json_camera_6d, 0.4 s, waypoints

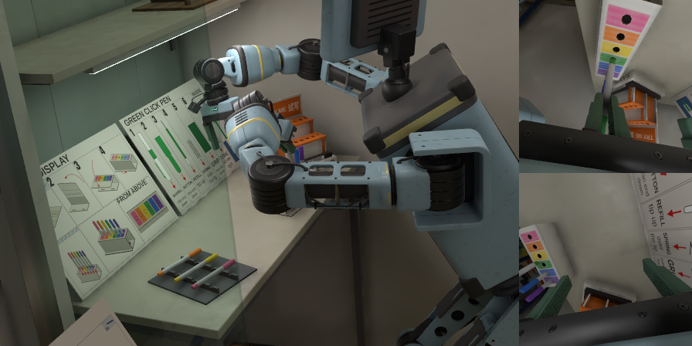R -77 -84 2055, 30 93 23, -78 10 61, 110. L 76 -66 1937, 46 43 78, -83 -11 55, 10. Base. Camera 824, -10 -92 -37
{"right": {"position": [-0.077, -0.084, 2.055], "rotation": [-0.544, 0.365, -0.755, -0.785, 0.096, 0.612], "gripper": 0.110}, "left": {"position": [0.076, -0.066, 1.937], "rotation": [-0.323, 0.897, -0.303, -0.827, -0.112, 0.551], "gripper": 0.010}, "base": [0.000, 0.000, 0.000]}

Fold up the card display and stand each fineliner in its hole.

{"right": {"position": [-0.078, -0.083, 2.056], "rotation": [-0.545, 0.361, -0.757, -0.787, 0.089, 0.610], "gripper": 0.110}, "left": {"position": [0.080, -0.068, 1.944], "rotation": [-0.298, 0.913, -0.279, -0.831, -0.104, 0.546], "gripper": 0.007}, "base": [0.000, 0.000, 0.000]}
